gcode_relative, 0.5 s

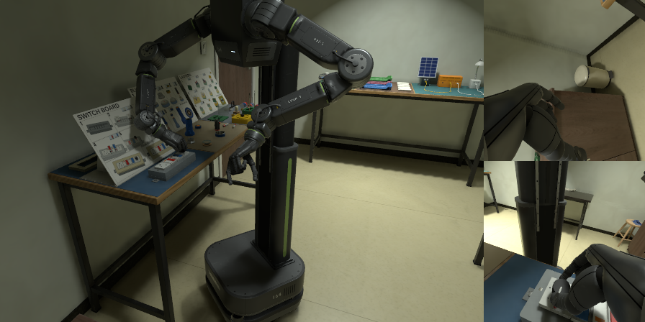R 286 -137 66, -41 -33 -85, -62 79 0, 11, tips 12 23 104, 13 54 105, 5 38 53, -9 36 47, -18 35 43. L 262 379 138, 9 50 -86, -98 18 0, 43, tips 12 -1 104, 13 -77 105, 6 -37 62, -8 -34 55, -18 -33 50. Base. Camera 659 1122 567, -43 -81 -40, -88 47 -1

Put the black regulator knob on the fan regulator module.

T1 G91 G1 X0.0 Y-0.1 Z-4.1 A0.0 B0.0 C0.0 S13.9
T1 M100 (thumb) -1.6 -21.1 6.2
T1 M100 (index) -3.0 20.5 7.2
T2 G91 G1 X0.0 Y0.0 Z0.0 A0.0 B0.0 C0.0 S42.8
